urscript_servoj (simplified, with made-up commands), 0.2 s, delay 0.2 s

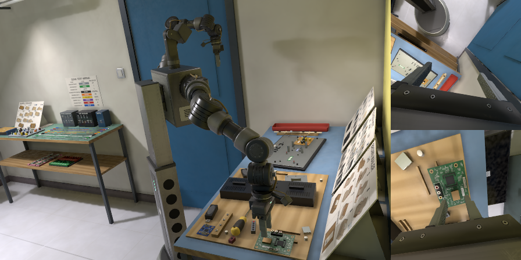R joints 90 111 -125 62 -58 16 -86, 40 -820 68, 1 0 -100, -75 -67 -1, 41. L joints 157 31 -130 109 -76 51 128, 430 289 511, 0 0 -100, 44 90 0, 110. Torso joints 813. Base. Camera -419 -1638 738, 29 91 -30, 93 -35 -15
right: servoj([1.5725, 1.9421, -2.1798, 1.0840, -1.0165, 0.2753, -1.5089])
right: rq_move(160)
left: servoj([2.7400, 0.5448, -2.2744, 1.9069, -1.3235, 0.8941, 2.2328])
left: rq_move(0)
set_torso([0.813])
set_base([0.000, 0.000, 0.0000])

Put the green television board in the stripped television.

right: servoj([1.6105, 1.9231, -2.2581, 1.0088, -0.9879, 0.3776, -1.5415])
right: rq_move(183)
left: servoj([2.7394, 0.5431, -2.2738, 1.9060, -1.3233, 0.8946, 2.2336])
set_base([0.000, 0.000, 0.0004])
